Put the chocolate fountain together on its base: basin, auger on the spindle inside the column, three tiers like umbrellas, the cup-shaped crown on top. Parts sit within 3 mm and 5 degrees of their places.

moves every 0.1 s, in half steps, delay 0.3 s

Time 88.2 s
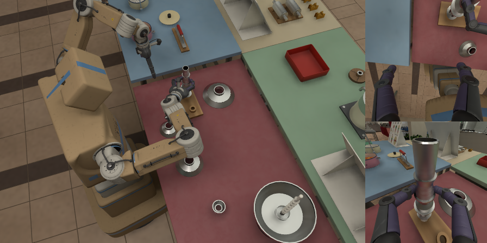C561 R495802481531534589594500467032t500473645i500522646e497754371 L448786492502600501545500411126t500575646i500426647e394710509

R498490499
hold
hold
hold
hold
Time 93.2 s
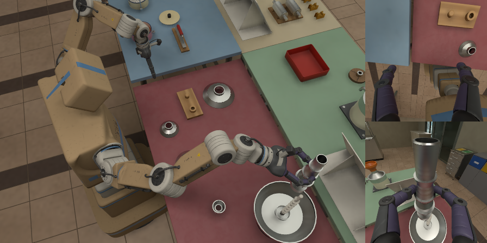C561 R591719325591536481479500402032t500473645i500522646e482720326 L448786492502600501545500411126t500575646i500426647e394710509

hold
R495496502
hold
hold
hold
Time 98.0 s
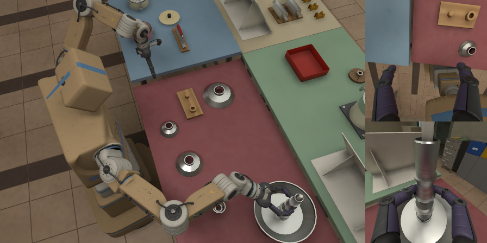C561 R592789322591535477475500403033t500472645i500522646e484753302 L448786492502600501545500411126t500575646i500426647e394710509

R467488516500496500500t500479500i500523500e489512485
R446488540499490502500t500474500i500537498
R433492565501482503500t500473501i500535500
R433504585500478504500t500484500i500522499
R443512598500478504500t500490500i500508500
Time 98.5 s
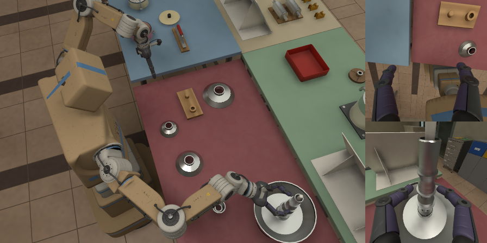C561 R586788326591535480479500402072t500454646i500542647e481755299 L448786491502600501545500411126t500575646i500426647e394710509

R453522606499478506500t500495500
R462526605499480506500
R462528605500480504500t500499500e533480545
R462526605500480504500t500501500
R461526607500478504500
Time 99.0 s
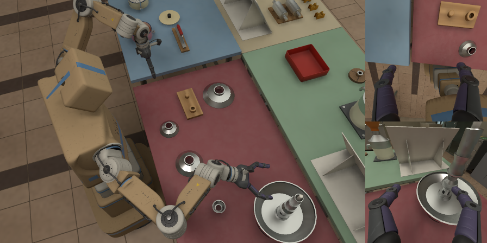C561 R573793351592539498498499400112t500435646i500564646e484754302 L448786492502600501545500411126t500575646i500426647e394710509

R462528605500480504500
R460526605500480504500
R459524606500478504500e531490565
R457526606498478504500
R458524604499478502500
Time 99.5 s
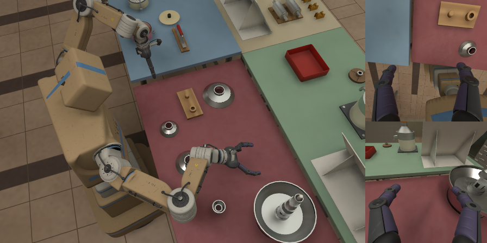C561 R564800378590542514515500401111t500436646i500564646e492751316 L448786492502600501545500411126t500575646i500426647e394710509

R458524604501478503500
R457524606501478503500
R456526603499478502500
R455526605500478500500
R457526601500478500500e510512569
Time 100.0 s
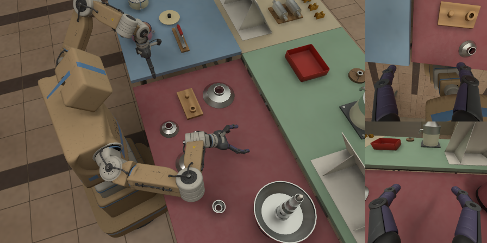C561 R554808406584544530534500406111t500436646i500564646e499751333 L448786492502600501545500411126t500575646i500426647e394710509

R455526600500478500500e506510572
R455524600500478500500
R455526600500478500500
R455526600500478500500
R455528600500476500500
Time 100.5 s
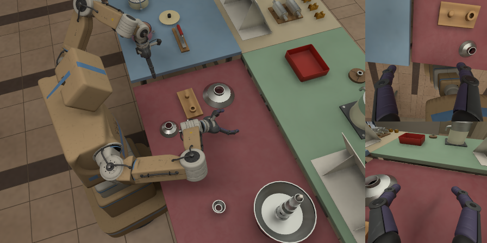C561 R543816433577545546551500414111t500436646i500564646e501754352 L448786492502600501545500411126t500575646i500426647e394710509

R458526599501476498500
R459528600503476499500
R468528600502476501500
R477530595500478500500
R490522570500482500500
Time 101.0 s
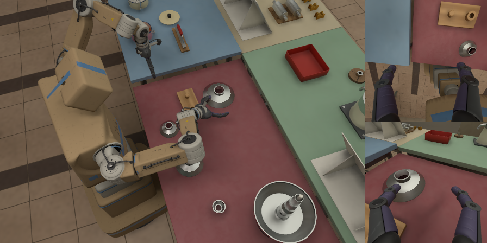C561 R532824461567544560567499426111t500436646i500564646e498760371 L448786492502600501545500411126t500575646i500426647e394710509

R500516546500488500500
R505506519
R503500503502496501500
hold
hold
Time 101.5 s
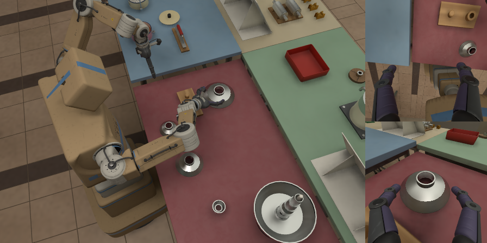C561 R529830478558545568576499435111t500436646i500564646e493765382 L448786492502600501545500411126t500575646i500426647e394710509

hold
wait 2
R502498494
hold
R502498496
hold
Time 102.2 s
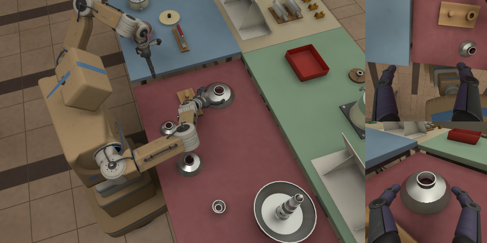C561 R529830477557545569577500436111t500436646i500564646e494765381 L448786492502600501545500411126t500575646i500426647e394710509

hold
R508504512t500505500i500493500
R519512526501502498500t500512500i500487500
R524518534
R524518534t500508500i500488500
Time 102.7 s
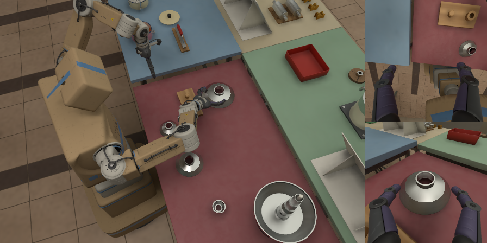C561 R530831477557545569577500436111t500436646i500564646e494765381 L448786492502600501545500411126t500575646i500426647e394710509

R522514529t500504500i500487500
R516510520t500504500i500487500
R509506510t500506500i500488500
R505502504t500508500i500488500
Rt500509500i500489500
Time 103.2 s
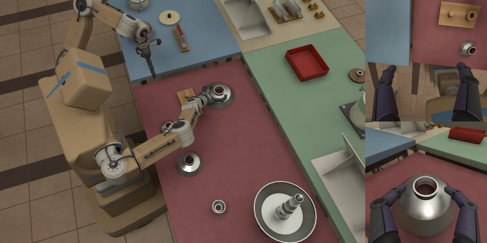C561 R537836486558544568576500435077t500449646i500543646e488773390 L448786492502600501545500411126t500575646i500426647e394710509

Rt500508500i500495500
Rt500510500i500501500
Rt500512500i500502500
Rt500504499i500492499
Rt500510497i500474493
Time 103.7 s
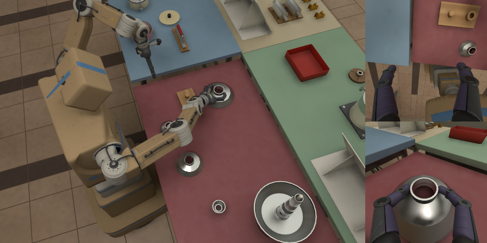C561 R538837487558544568576500435055t500460646i500532647e487775391 L448786492502600501545500411126t500575646i500426647e394710509

R499490497t500517495i500461486
R496484498t500522494i500462485
R498474499t500526493i500465486
R499470497
R500470496i500465487
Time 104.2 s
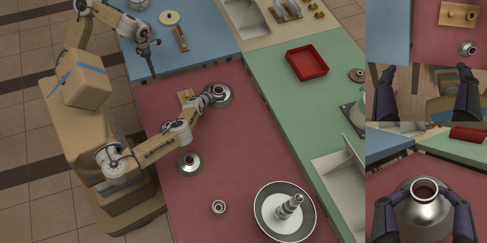C561 R538835487558544568576500435050t500462646i500529646e487774391 L448786492502600501545500411126t500575646i500426647e394710509

R497476497
R497486497
R499492497
hold
hold
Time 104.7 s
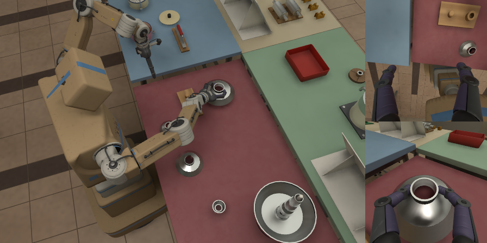C561 R538830487558544568576500435050t500463646i500529646e489770390 L448786492502600501545500411126t500575646i500426647e394710509

hold
hold
R496496498
hold
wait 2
R503486484500502500500
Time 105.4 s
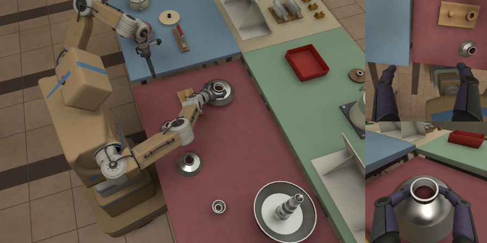C561 R538830487558544568576500435050t500463646i500529646e489770390 L448786492502600501545500411126t500575646i500426647e394710509

R510474467500506500500
R522458444500510500500
R531446428500514500500
R538436416500518500500
R538434412500518500500
R538432410500518500500
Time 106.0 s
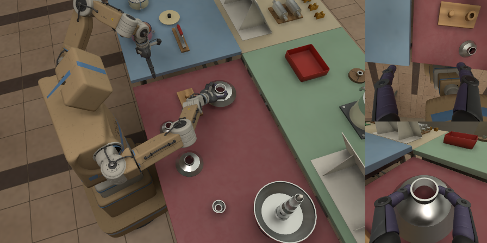C561 R540826481561544566574500432050t500463646i500529646e492765385 L448786492502600501545500411126t500575646i500426647e394710509

R538432410499518502500
R538434412499518502500
R538432412500518500500
R537434414500518500500
R535434413500518500500
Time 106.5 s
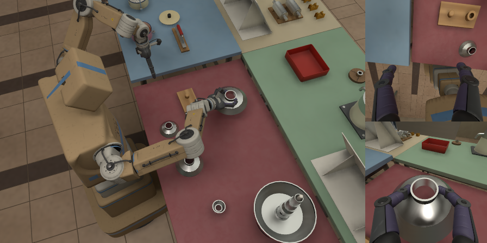C561 R551808457571544555561500421050t500463646i500529646e498750365 L448786492502600501545500411126t500575646i500426647e394710509

R534432410497520501500
R534430410497520501500
R531432411500518500500
R531432411500518500500
R530430409500520500500
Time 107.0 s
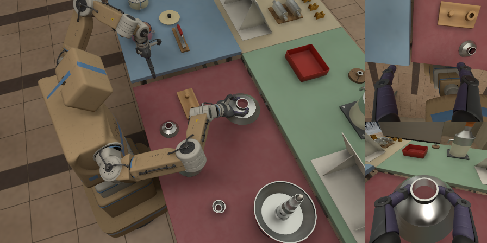C561 R560794436578544544550500413050t500463646i500529646e498742352 L448786492502600501545500411126t500575646i500426647e394710509

R530430410499520502500
R528430410500518500500e482470462
R528432410500518500500
R525436411500518500500
R525438411497518501500
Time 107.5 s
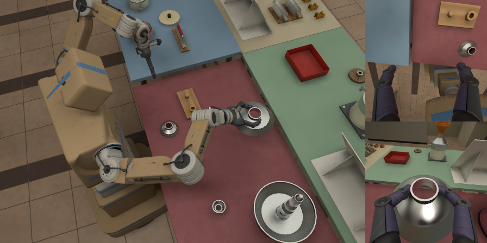C561 R570775410584545530534500406050t500463646i500529646e494734336 L448786492502600501545500411126t500575646i500426647e394710509

R526438409498518499500
R524440408500518500500
R524444404500518500500
R523446401500518500500
R523452401500518500500
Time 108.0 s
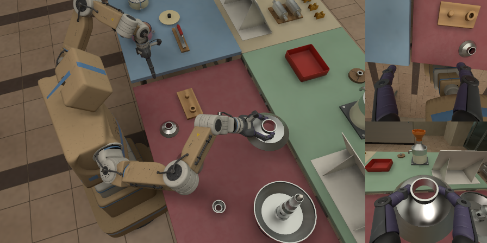C561 R577760386588545517519500402050t500463646i500529646e489730326 L448786492502600501545500411126t500575646i500426647e394710509

R523454399498518499500
R522456396498518499500
R521460396498518499500
R519464395501518498500
R519468395501518498500
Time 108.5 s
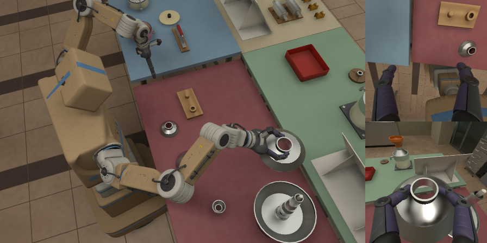C561 R584749362589546505505500400050t500463646i500529646e486729321 L448786491502600501545500411126t500575646i500426647e394710509

R519476395500520500500
R518488401498520499500
R515506419498520499500
R510526446499516497500
R503546473501510498500e504520485
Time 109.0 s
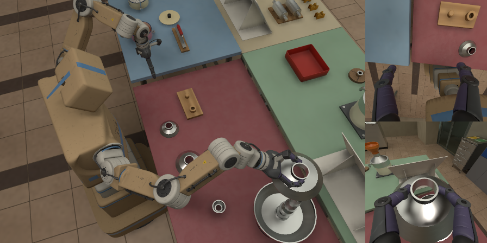C561 R590741331588547489487500401050t500463646i500529646e484728317 L448786491502600501545500411126t500575646i500426647e394710509

R498558490500506500500
R496562500
R495566502
R495568502
R497564501
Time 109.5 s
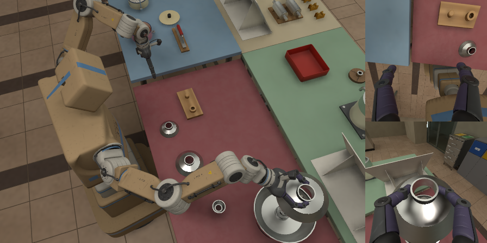C561 R593752321586546480477500403050t500463646i500529646e484734313 L448786492502600501545500411126t500575646i500426647e394710509

R496552500
R495538502
R495520502
hold
hold
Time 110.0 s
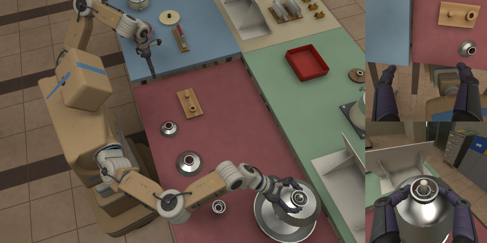C561 R593769321586546480477500403050t500463646i500529646e484742307 L448786492502600501545500411126t500575646i500426647e394710509

hold
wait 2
R496494505
hold
hold
R496494500
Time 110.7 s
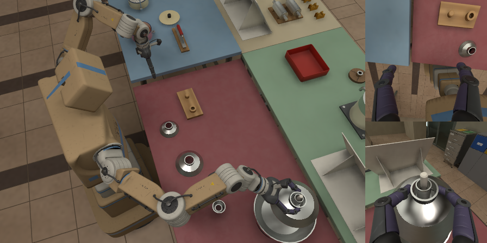C561 R593771321586546480477500403050t500463646i500529646e484742307 L448786492502600501545500411126t500575646i500426647e394710509

hold
R496496500
R496504500
R496514500
R496520500
R497524501
R497534503
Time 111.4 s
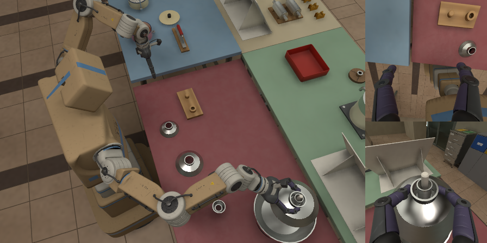C561 R593772321586546480477500403050t500463646i500529646e485743307 L448786492502600501545500411126t500575646i500426647e394710509

R495544502
R496552500
R496552500
R496554500
R496554500
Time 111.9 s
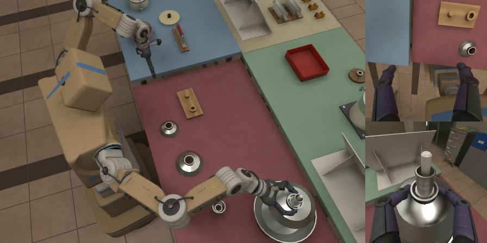C561 R593781322586546480477500403050t500463646i500529646e485746306 L448786492502600501545500411126t500575646i500426647e394710509

R497546501
R497538501e506526501
R496524500
R496514500
hold
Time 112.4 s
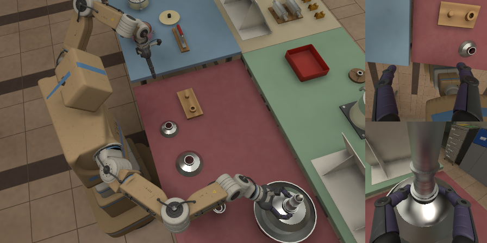C561 R593797321586546480477500403050t500463646i500529646e486753304 L448786492502600501545500411126t500575646i500426647e394710509

hold
hold
hold
R496498500498498499500t500513498i500481495
R496498500498496499500t500499500i500499500
R496498500500496500500t500498500i500502500
